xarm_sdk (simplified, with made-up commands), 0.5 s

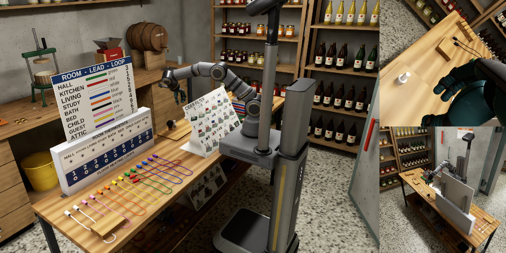R 557 24 186, -1 0 -100, -4 -100 0, 29, tips 13 18 105, 20 60 105, 5 60 105. Base. Camera -508 1311 823, 55 -71 -44, -80 -60 -4
arm.set_servo_cartesian([556.5, 24.0, 185.6, 179.7, 0.3, -2.1])
arm.set_gripper_position(309)
arm.move_thumb(12.9, 18.4, 104.7)
arm.move_index(20.0, 60.1, 105.3)
arm.move_middle(5.0, 60.5, 104.9)
base.move(0.0, 0.0, 0.0)

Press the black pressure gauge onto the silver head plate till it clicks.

arm.set_servo_cartesian([590.8, 97.4, 113.9, 179.9, -0.1, 21.6])
arm.set_gripper_position(305)
arm.move_thumb(13.0, 18.4, 104.8)
arm.move_index(20.0, 60.1, 106.0)
arm.move_middle(5.0, 60.6, 104.9)
base.move(0.1, 0.1, 0.0)
